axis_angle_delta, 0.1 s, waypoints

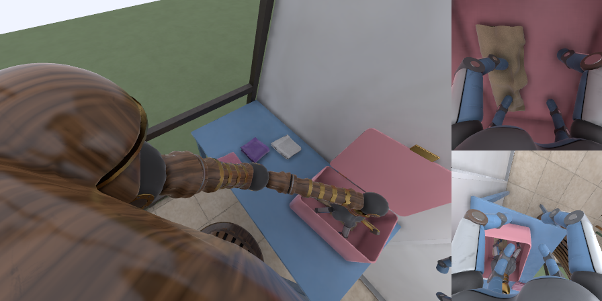R 398 -581 1068, 0 0 -100, -71 71 0, 90, tips 0 -55 179, 54 0 179, 0 54 179, -54 0 179. L 530 -311 826, 12 -3 -99, -86 -50 -9, 137, tips 0 91 177, 64 0 179, 0 -66 179, -85 2 179. Base. Head 35 58. Camera 91 33 1685, 43 31 -85, 57 -82 0

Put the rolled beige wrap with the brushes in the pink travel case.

right position: 0.0 0.1 0.0; rotation: -0.43 -0.89 0.16 0.1; gripper: 8.9; thumb: 0.0 0.0 -0.1; index: 0.0 0.0 0.0; middle: 0.0 0.0 0.0; ring: 0.0 0.0 0.0
left position: -0.4 0.1 0.8; rotation: 0.28 0.89 0.36 0.9; gripper: 13.9; thumb: 0.0 -0.6 0.1; index: 0.6 0.0 0.0; middle: 0.1 -0.4 0.0; ring: -1.2 0.0 -0.3
base: 0.1 0.0 0.0
head: -0.1 0.0
